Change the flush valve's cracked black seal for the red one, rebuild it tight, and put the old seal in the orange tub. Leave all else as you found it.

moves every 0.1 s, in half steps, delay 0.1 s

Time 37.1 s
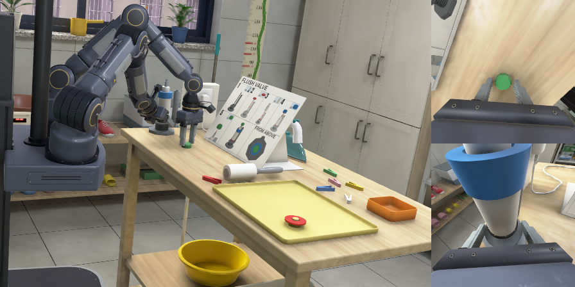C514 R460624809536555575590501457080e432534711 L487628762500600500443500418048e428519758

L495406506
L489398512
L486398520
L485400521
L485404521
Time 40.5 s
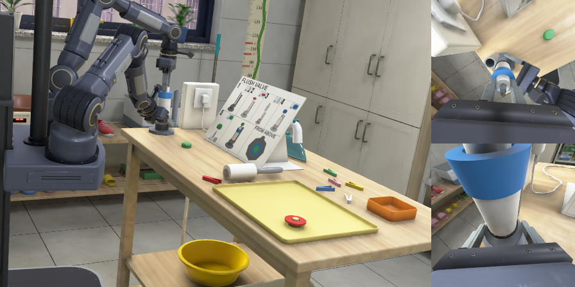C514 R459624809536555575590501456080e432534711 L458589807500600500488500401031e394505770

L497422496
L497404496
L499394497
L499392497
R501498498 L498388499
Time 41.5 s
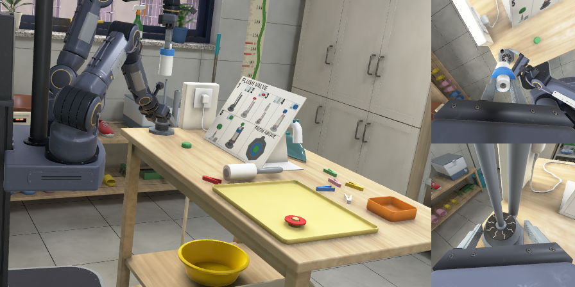C514 R460622809535562571590500456093e422532713 L455546814500600500499500400031e392504769

R496472500493500505500 L458500575500462500500
R498480499495500502500 L460500574500462500500
R502494496e471514508 L467498562502468501500
R499496497 L472498546502476501500
L483498525
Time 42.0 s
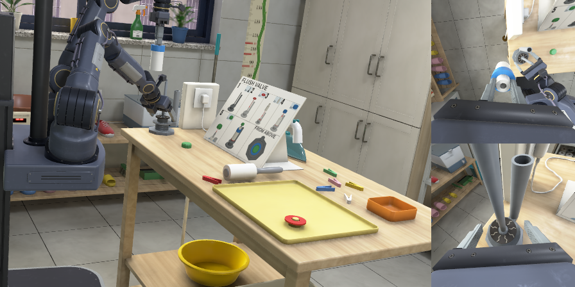C514 R459617809532568566590500457093e401536716 L444546835500600499533499406031e396508776

hold
hold
hold
R499500497500500500460 L497498496500498500500
R499500497500500500460
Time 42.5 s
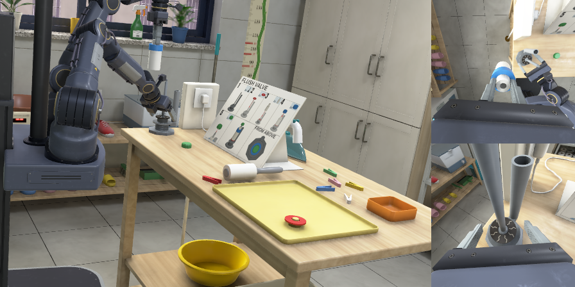C514 R459617809532568566590500457093e401536717 L442546838500600500538500408031e397508777

R499498497500500500460
L499496497
R499498497500500500460
R499498497500500500473
hold
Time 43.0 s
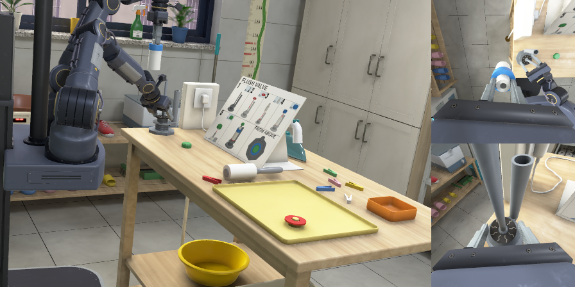C514 R459617809532568566590500457058e401536717 L442546838500600500539500408031e397509777

hold
hold
hold
R499478497
R499452497
R499426497
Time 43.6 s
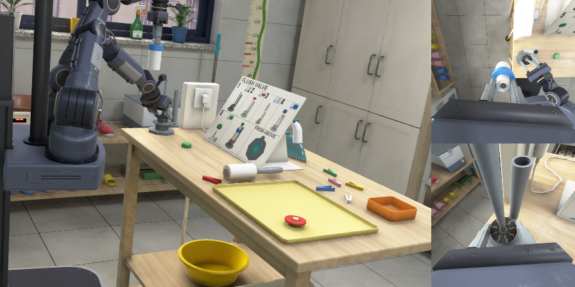C514 R460615809532568566590500457057e400535716 L442546838500600500539500408031e397509777

R499406497
R499396497
R499396497
R499392497e492478480
R501394494e499478479
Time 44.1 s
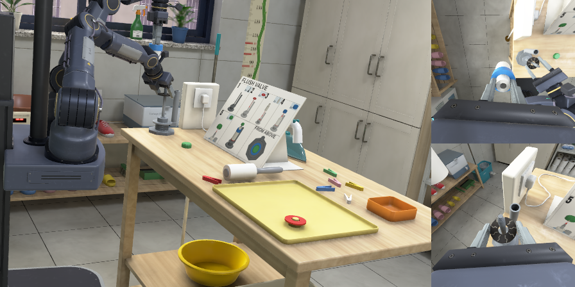C514 R459591809532568566590500457057e392531712 L442546838500600500539500408031e397509777

R515416474500504500500e502474479
R531440448500508500500
R544468426499510502500
R552490410499512502500
R557500405499512502500
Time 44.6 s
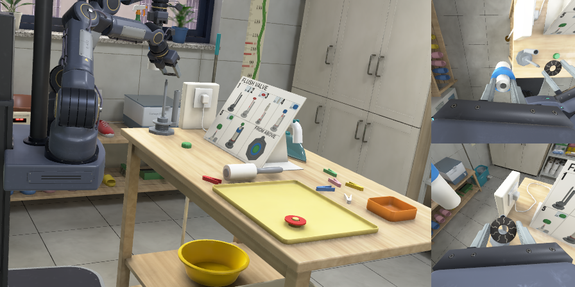C514 R465571799534569564588500452057e393522704 L442546838500600500539500408031e397509777

R554500406499512502500
R555502404499512502500
R555500404499512502500e522468462
R556500407499512502500e525472463
R557500405497514501500e524474465
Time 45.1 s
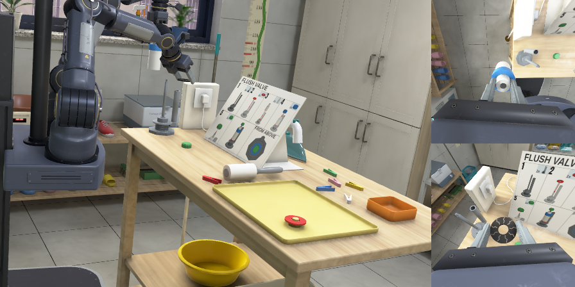C514 R481572774540570560582502443057e396512693 L442546838500600500539500408031e397509777

R555500404497514501500
R556500403499512502500
R557500405498512504500
R557500405498514504500
R554500406499512502500
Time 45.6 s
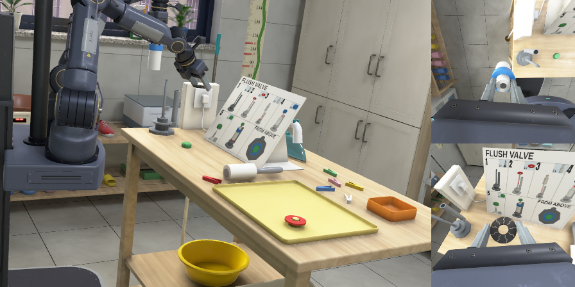C514 R497572748545571553575502434057e404505683 L442546838500600500539500408031e397509778

R556500403499512502500e533486465
R554500406499512502500e534488468
R554500406499514502500e534490472
R555502404497514501500e535492475
R555504404497514501500
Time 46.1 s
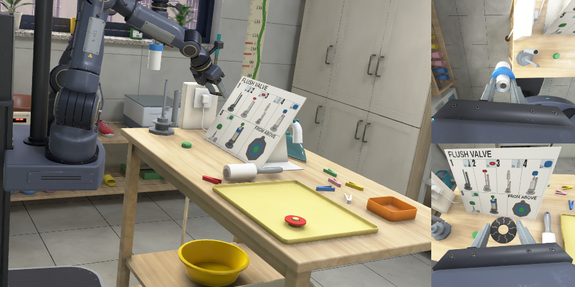C514 R512573723550573547566503425057e413501674 L442546838500600500539500408031e397509778

R555508404499514502500
R554516406499516502500
R554526406498520504500
R550532409498522504500
R549540412498522504500e550512494
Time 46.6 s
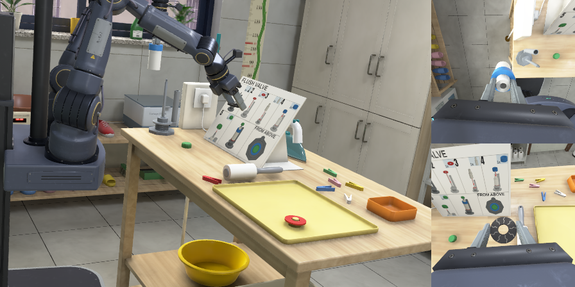C514 R527577697554575538554503416057e424501670 L442546838500600500539500408031e397509778

R548544414498522504500
R549548411496524503500
R547548416496524503500
R548550414498526504500
R548550414498524504500
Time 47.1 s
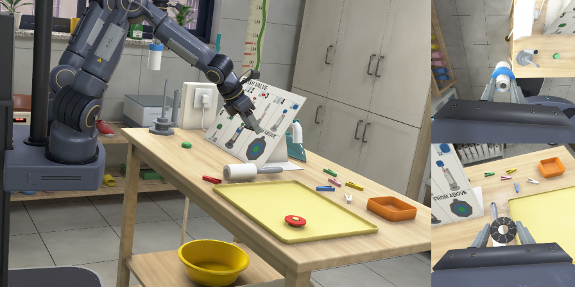C514 R541589674558578524535503406057e439506670 L442546838500600500539500408031e397509778

R545548415499524502500
R546548413499524502500e564538492
R546548413498524504500e566544493
R547548412496524503500e567550496
R546548413496526503500e566556497
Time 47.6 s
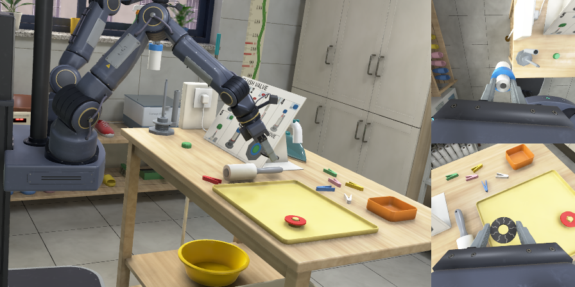C514 R554603650559580509512502401057e457517669 L442546838500600500539500408031e397509778

R545550415498526504500
R541556422498522504500
R535562430497518501500
R522566457498512499500
R508560484
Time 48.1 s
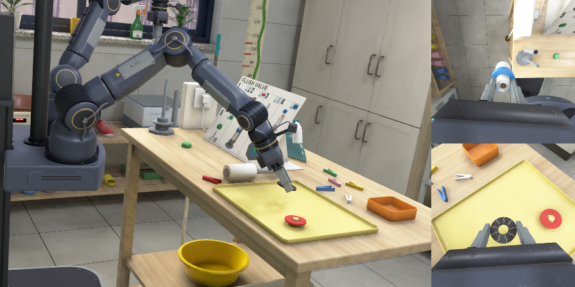C514 R567619629557582495491500400057e474533667 L442546838500600500539500408031e397509778

R499532497
R497510501500500500500
hold
hold
hold
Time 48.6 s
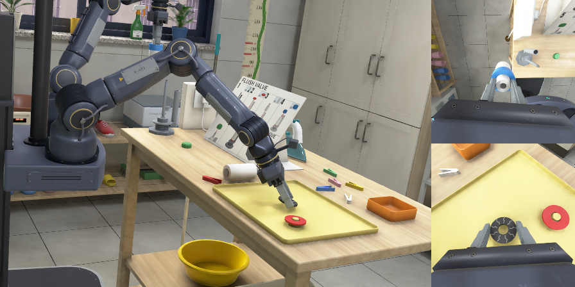C514 R568627627557582493488500401057e477538665 L442546838500600500539500408031e397509777

hold
hold
hold
R497498501
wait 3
R499508497
R498516499500500500521
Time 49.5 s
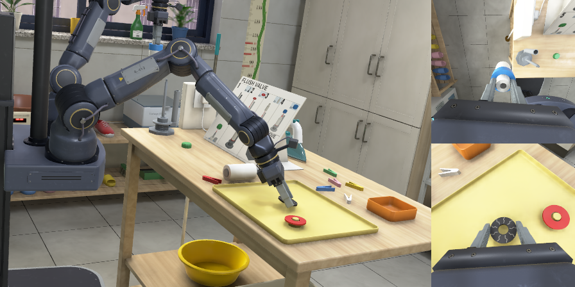C514 R568627627557582493488500401057e477538665 L442546838500600500539500408031e397509778

R498514499
hold
hold
hold
hold
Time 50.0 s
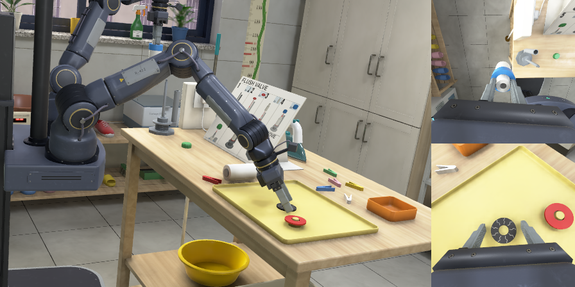C514 R568630627557582493488500401078e478539665 L442546838500600500539500408031e397509778

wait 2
R497470496
R496442487501502498500
R489440454498508490500
R484456420496514485500
R480478398496518480500e488464427
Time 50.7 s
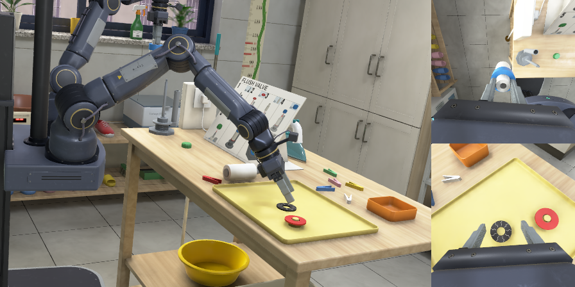C514 R567621623559580491486500401078e475534664 L442546838500600500539500408031e397509777

R479494395497518479500
R481500417496514485500
R485500445496510489500
R491502473498506495500
R495500484499504497500
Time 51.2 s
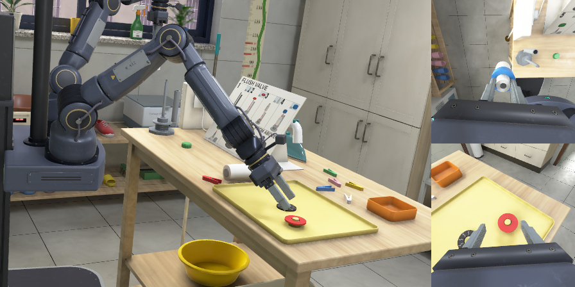C514 R562618600569570480472500404078e472527644 L442546838500600500539500408031e397509778

R497498492
R498498495499500497500
hold
hold
hold
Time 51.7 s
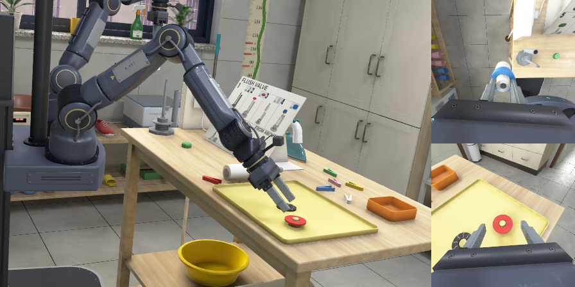C514 R562619597570568478470500405078e472527643 L442546838500600500539500408031e397509778

R511516496
R521530493
R527536491
R524530492
R516526495
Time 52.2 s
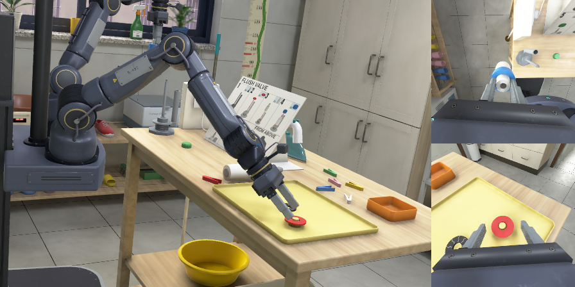C514 R566624596570568478470500405078e476532643 L442546838500600500539500408031e397509778

R508518497
R501510498
hold
hold
R497498501500500500467
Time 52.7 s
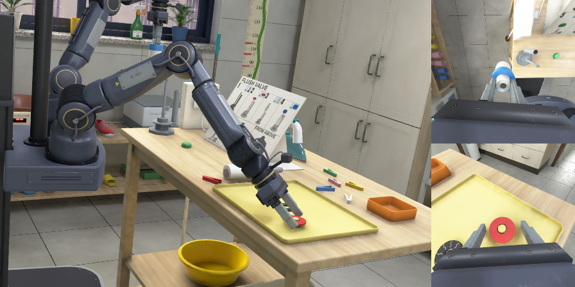C514 R569629595570568478470500405078e479537642 L442546838500600500539500408031e397509778

hold
hold
hold
hold
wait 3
R497474501
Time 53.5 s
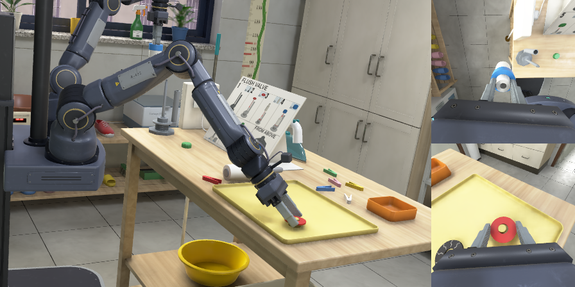C514 R568628596570568478470500405056e479537642 L442546838500600500539500408031e397509778

R496452509500498500500
R480450535500494500500
R466460563500490500500e465450525
R459468582500486500500e463454542
R453474588500484500500e461458550
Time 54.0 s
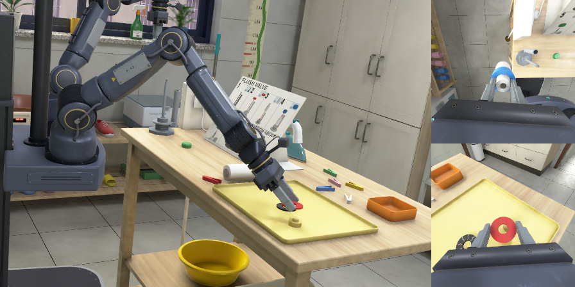C514 R565619603571568481474500403055e472527643 L442546838500600500539500408031e397509778

R451476594500484500500e458462553
R451474596500484500500e455462554
R452474595500484500500e453466548
R451474594500484500500e449466544
R451476594500484500500e447470538
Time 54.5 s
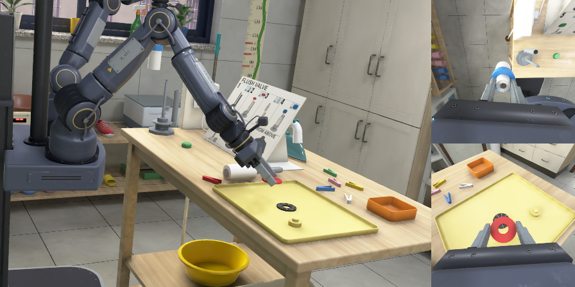C514 R552612629573568492489500401055e460516658 L442546838500600500539500408031e397509778

R453474593502484501500e445472533
R452474595502484501500
R453476593500486500500
R451474592500484500500
R450474596500484500500
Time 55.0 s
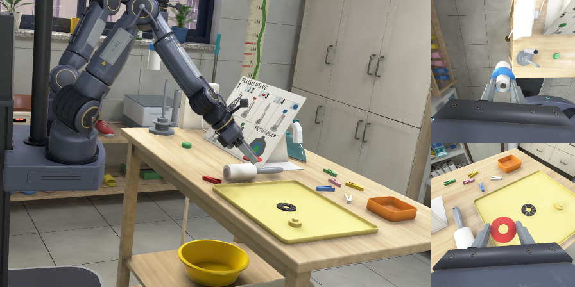C514 R539605655573568503504500400055e444508667 L442546838500600500539500408031e397509778

R451474592500484500500
R451474596500484500500
R453474593500484500500
R451474592500484500500
R451474594502484501500
